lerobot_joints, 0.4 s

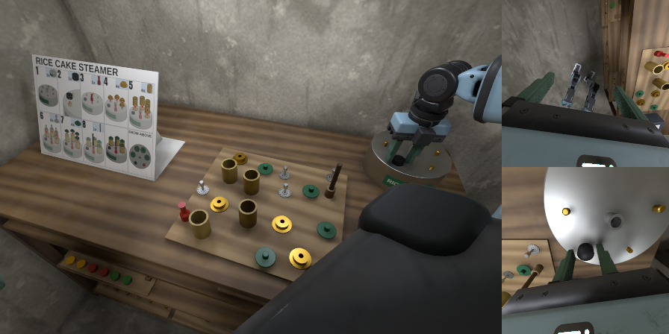R joints 77 103 -69 98 96 -73 37, 318 -635 104, 0 0 -100, -67 -74 0, 40. L joints 141 44 -93 123 115 -93 95, 376 163 291, 0 0 -100, 27 -96 0, 110. Torso joints 424. Base. Head -36 45. Camera 170 -48 535, 57 -42 -71, -59 -81 0
{"right_j1.pos": 77.3, "right_j2.pos": 103.5, "right_j3.pos": -69.1, "right_j4.pos": 98.2, "right_j5.pos": 96.1, "right_j6.pos": -73.3, "right_j7.pos": 37.4, "right_grip.pos": 37, "left_j1.pos": 141.1, "left_j2.pos": 43.6, "left_j3.pos": -92.8, "left_j4.pos": 122.9, "left_j5.pos": 114.6, "left_j6.pos": -92.5, "left_j7.pos": 95.0, "left_grip.pos": 100, "t1.pos": 424.3, "forward.pos": 0.0, "left.pos": 0.0, "turn_left.pos": 0.0, "pan.pos": -36.1, "tilt.pos": 45.1}

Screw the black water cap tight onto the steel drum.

{"right_j1.pos": 79.3, "right_j2.pos": 103.3, "right_j3.pos": -70.5, "right_j4.pos": 98.1, "right_j5.pos": 95.8, "right_j6.pos": -73.9, "right_j7.pos": -16.0, "right_grip.pos": 37, "left_j1.pos": 141.2, "left_j2.pos": 43.6, "left_j3.pos": -92.8, "left_j4.pos": 122.9, "left_j5.pos": 114.6, "left_j6.pos": -92.6, "left_j7.pos": 95.0, "left_grip.pos": 100, "t1.pos": 424.1, "forward.pos": -0.1, "left.pos": 0.0, "turn_left.pos": 0.0, "pan.pos": -36.0, "tilt.pos": 45.0}
